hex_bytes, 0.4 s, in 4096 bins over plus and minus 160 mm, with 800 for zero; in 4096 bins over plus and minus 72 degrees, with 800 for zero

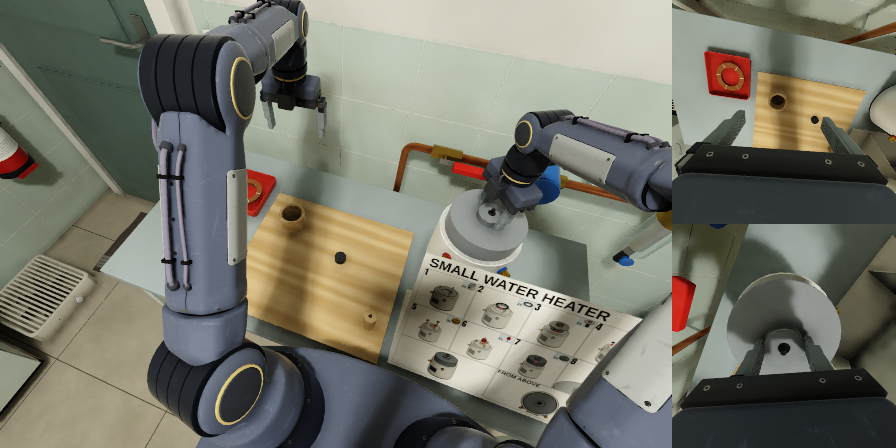R 339 586 427, 0 100 0, 28 0 -96, 55. L -90 500 607, 0 100 0, 96 0 -27, 110. Base. Head 20 56. Camera 812, 0 83 56, 100 0 0

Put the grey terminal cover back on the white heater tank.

7FF80080680080080049F800800800800800800000800800800800800
